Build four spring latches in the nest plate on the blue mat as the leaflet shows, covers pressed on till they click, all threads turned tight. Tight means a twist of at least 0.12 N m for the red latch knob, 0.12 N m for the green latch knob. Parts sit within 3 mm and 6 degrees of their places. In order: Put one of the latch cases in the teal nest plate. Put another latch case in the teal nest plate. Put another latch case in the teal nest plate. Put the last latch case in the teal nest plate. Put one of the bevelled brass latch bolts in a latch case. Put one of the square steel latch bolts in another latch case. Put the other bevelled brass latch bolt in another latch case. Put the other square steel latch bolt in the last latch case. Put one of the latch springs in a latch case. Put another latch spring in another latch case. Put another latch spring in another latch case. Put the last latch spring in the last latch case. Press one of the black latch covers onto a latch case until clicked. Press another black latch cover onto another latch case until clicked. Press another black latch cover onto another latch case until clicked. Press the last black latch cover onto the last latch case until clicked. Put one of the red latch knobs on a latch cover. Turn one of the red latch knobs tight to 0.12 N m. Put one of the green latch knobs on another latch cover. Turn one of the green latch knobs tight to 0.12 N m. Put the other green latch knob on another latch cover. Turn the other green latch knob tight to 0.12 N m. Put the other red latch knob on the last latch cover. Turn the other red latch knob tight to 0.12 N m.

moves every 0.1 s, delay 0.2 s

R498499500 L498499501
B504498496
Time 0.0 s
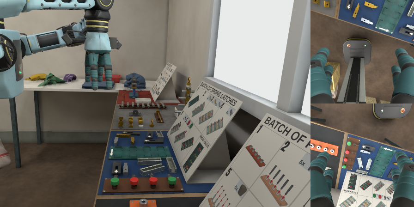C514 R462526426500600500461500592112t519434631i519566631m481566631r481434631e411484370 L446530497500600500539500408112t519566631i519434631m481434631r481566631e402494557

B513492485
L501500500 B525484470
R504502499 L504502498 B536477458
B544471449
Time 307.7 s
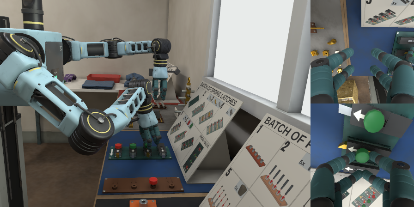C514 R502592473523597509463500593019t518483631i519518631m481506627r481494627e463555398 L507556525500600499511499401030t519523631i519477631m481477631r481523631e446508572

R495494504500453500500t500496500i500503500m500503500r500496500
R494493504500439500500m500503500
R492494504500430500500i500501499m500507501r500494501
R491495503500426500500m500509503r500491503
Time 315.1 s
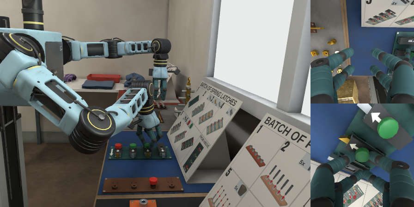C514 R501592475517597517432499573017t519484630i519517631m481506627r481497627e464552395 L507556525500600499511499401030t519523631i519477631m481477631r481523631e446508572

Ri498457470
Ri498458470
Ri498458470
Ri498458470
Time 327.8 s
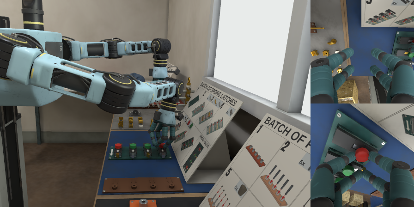C514 R508591471480597487554500416018t518483631i519517631m481506627r481494627e475532416 L507556525500600499511499401030t519523631i519477631m481477631r481523631e446508572

R500500508500576500500i498478490e495517481
R502500507500576501500i498478490e493519479
R504500506501576501500i498478490
R505500505501576500500i498478490
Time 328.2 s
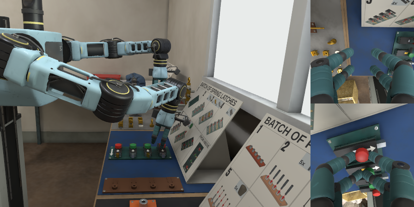C514 R508591474477597506473500404018t518483631i519517631m481506627r481494627e474536410 L507556525500600499511499401030t519523631i519477631m481477631r481523631e446508572

R507500504501576500500i498478490
R508500502501576500500i498478490
R509500500501576500500i498478490
R509500499501575500500i498478490e490516493
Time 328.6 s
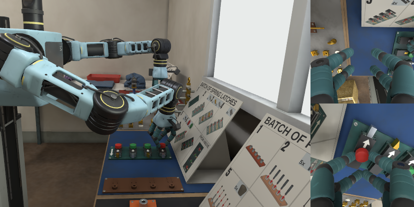C514 R510591477490597522410500457018t518483631i519517631m481506627r481494627e472542403 L507556525500600499511499401030t519523631i519477631m481477631r481523631e446508572

R508500497501575500500i498477490e490516499
R508500495501576500500i498477490
R507500493500576499500i498477490
R506500492500571499500i498477489
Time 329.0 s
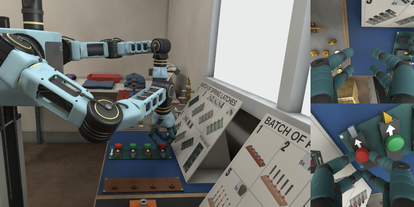C514 R514591477509597522408500540018t518483631i519517631m481506627r481494627e468547400 L507556525500600499511499401030t519523631i519477631m481477631r481523631e446508572

R504500492500561499500i498477489
R502500493500545499500i497477489
R501500495500526499500i497476489
R500500497i497476489
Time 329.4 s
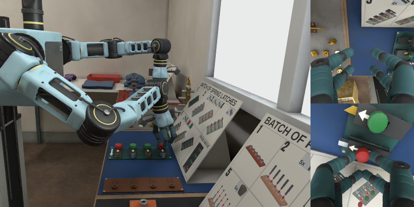C514 R516591475521597511455500590018t518483630i519517631m481506627r481494627e466551403 L507556525500600499511499401030t519523631i519477631m481477631r481523631e446508572

Ri497476489
Ri497476489
Ri497476489
Rt501511496i498482493m500493497r500507497
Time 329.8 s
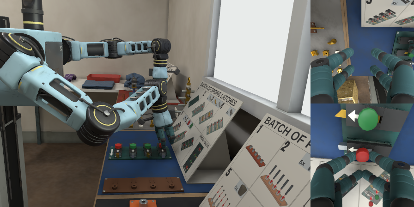C514 R516591474524597506477500597018t518483630i519518631m481506627r481494627e466552405 L507556525500600499511499401030t519523631i519477631m481477631r481523631e446508572

R499500499500498499500t500504499i499494498m500498499r500502499
R499499499500494499500t500499500i500501500m500501500r500499500
R499498501500483500500t500497500i500503500m500503500r500497500
R498496502500470500500t500495500i500504500m500504500r500496500
R496494504500453500500
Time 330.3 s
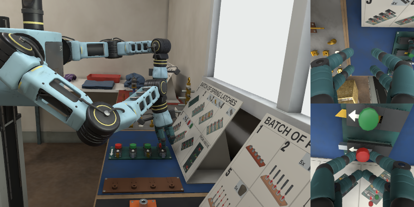C514 R516591474524597506477500597019t519483631i519519631m481506627r481494627e466552405 L507556525500600499511499401030t519523631i519477631m481477631r481523631e446508572

R494493505500439500500t500499500
R493493505500430500500i500500499m500505501r500495501
R492495504501427500500t500500501i500499500m500508502r500492502
R491497503501426500500t500499500m500509503r500491503
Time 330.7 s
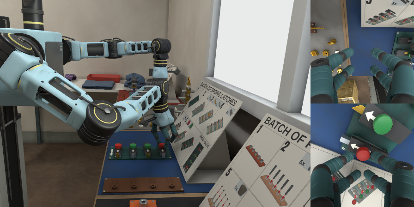C514 R515590475520597514443500582028t518479631i519523631m481510627r481490627e467549401 L507556525500600499511499401030t519523631i519477631m481477631r481523631e446508572

R490498501501425500500m500508503r500492503e507488505
R490498499501425500500t500499500r500494502
R490499497501425500500m500503501
R491499495501425500500
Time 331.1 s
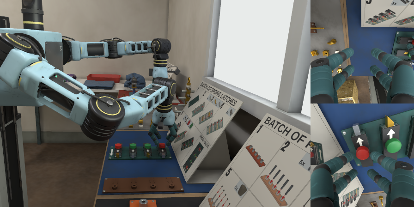C514 R512589477501597524400500504027t518478631i519522631m481518630r481482630e470544400 L507556525500600499511499401030t519523631i519477631m481477631r481523631e446508572

R492499494500425500500m500501500
R493499492500425500500
R495498491500425500500m500501500
R497498490501425500500
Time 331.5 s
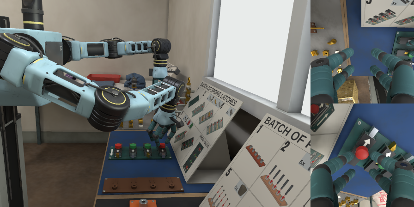C514 R509589476482597517431500428028t518478631i519522631m481521631r481479631e473539405 L507556525500600499511499401030t519523631i519477631m481477631r481523631e446508572

R499498490501425500500
R501499490500425500500
R503499490500425499500
R505499491500425499500e502491511
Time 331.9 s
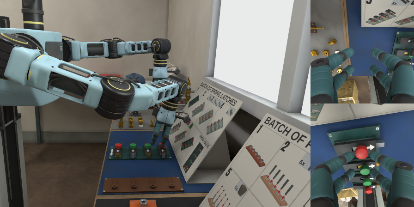C514 R508589473476597501497500400028t518478631i519522631m481522631r481478631e475534412 L507556525500600499511499401030t519523631i519477631m481477631r481523631e446508572

R506499492500425500500e502493507
R507500494499425500500
R507500496499425500500
R508503498500425500500
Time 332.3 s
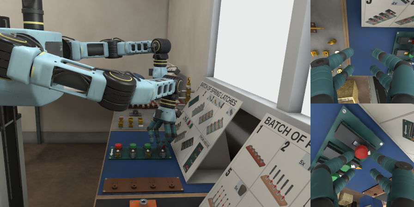C514 R510589469486597481580500440028t518478631i519522631m481522631r481478631e476530415 L507556525500600499511499401030t519523631i519477631m481477631r481523631e446508572

R508505500500426500500
R507506501500434500500
R505505502499444500500
R503503502499463500500
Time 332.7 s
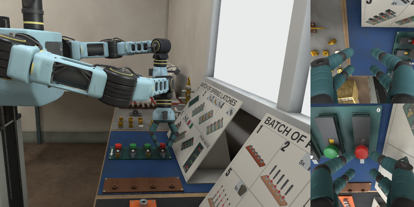C514 R512589469503597476599500510028t518478631i519522631m481522631r481478631e477527413 L507556525500600499511499401030t519523631i519477631m481477631r481523631e446508572

hold
hold
R499500499
hold
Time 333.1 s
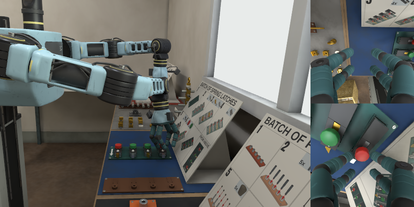C514 R515591470516597481576500565028t518478631i519522631m481522631r481478631e477526410 L507556525500600499511499401030t519523631i519477631m481477631r481523631e446508572

hold
Rt500505500i500495500m500496500r500504500
hold
R499499499501501500500t500505500i500495500m500496500r500504500
R499499499501504500500i500499500m500496500r500504500
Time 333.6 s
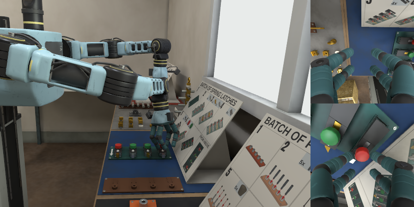C514 R515591470516597481575500566026t518478631i519521631m481522631r481479631e477526409 L507556525500600499511499401030t519523631i519477631m481477631r481523631e446508572

R497499498500515500500t500500499i500500499m500496501r500504501
R496500497500528500500t500501499i500498499m500498500r500501500
R494500497500546500500t500507498i500489497m500493498r500507498
R492500497500561500500t500513496i500481493m500486493r500514493e495510516
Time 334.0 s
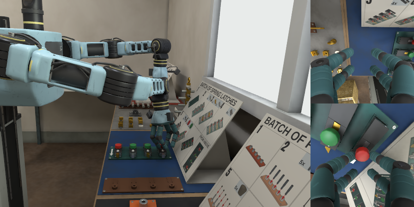C514 R515591469516597481577500564021t518482631i519519632m481517631r481483631e477526410 L507556525500600499511499401030t519523631i519477631m481477631r481523631e446508572

R490499498500570500500t500516494i500476490m500480490r500520490e494512515
R489499499500574500500m500485492
R490499501500576500500t500516494i500477490m500490495r500510495
R490500503500577500500
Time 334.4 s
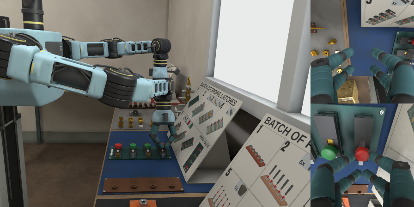C514 R512591469501597476600500506018t518483631i519517631m481506627r481494627e476529414 L507556525500600499511499401030t519523631i519477631m481477631r481523631e446508572

R492500505500577500500
R493500506500577500500
R495500507500576500500
R497500507500576500500
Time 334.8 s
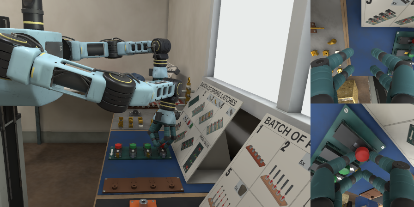C514 R509591470485597482577500436017t518483631i519517631m481506627r481494626e475532416 L507556525500600499511499401030t519523631i519477631m481477631r481523631e446508572

R500500507500577500500
R502500507500577501500e494518479
R504500507500577501500e493518479
R506500505500577500500e491519478
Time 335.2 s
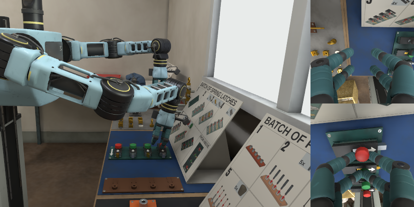C514 R508591473476597502491500400017t518483631i519517631m481506627r481494626e474536411 L507556525500600499511499401030t519523631i519477631m481477631r481523631e446508572

R507500504501577500500e491518479
R508500502501577500500e490518481
R509500500501577500500
R509500498501577500500
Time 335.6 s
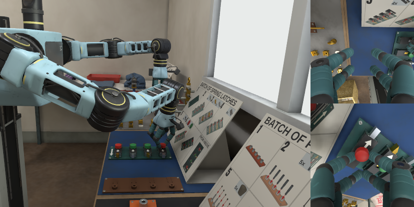C514 R509591476484597518425500434017t518483631i519517631m481506627r481494626e472542404 L507556526500600499511499401030t519523631i519477631m481477631r481523631e446508572

R509501496500577500500
R508501494500577500500
R507500492500577499500
R505500491500575499500e491514513
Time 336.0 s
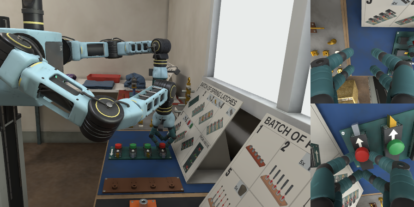C514 R513591477506597523403500525017t518483631i519517631m481506627r481494626e469547400 L507556525500600499511499401030t519523631i519477631m481477631r481523631e446508572

R504500491500567499500
R502500492500555499500
R500500494500536499500i499476489
hold
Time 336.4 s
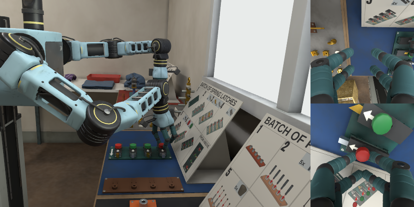C514 R516591475521597511454500589017t518484631i519518631m481506627r481494626e466551403 L507556525500600499511499401030t519523631i519477631m481477631r481523631e446508572

Ri499476489
Ri499476489
Ri499476489
Ri499476489
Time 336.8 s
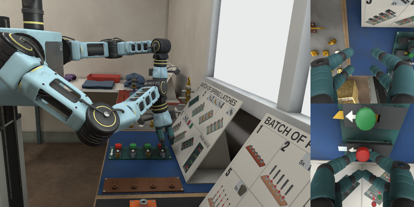C514 R516591474524597504484500599017t518484631i519518631m481506627r481494626e465552406 L507556525500600499511499401030t519523631i519477631m481477631r481523631e446508572

Rt501508497i499486495m500495498r500506498
R499499499500497499500t500501500i500499500m500499500r500501500
R499499500500490500500t500498500i500502500m500502500r500498500
R499497502500478500500t500496500i500504500m500504500r500496500
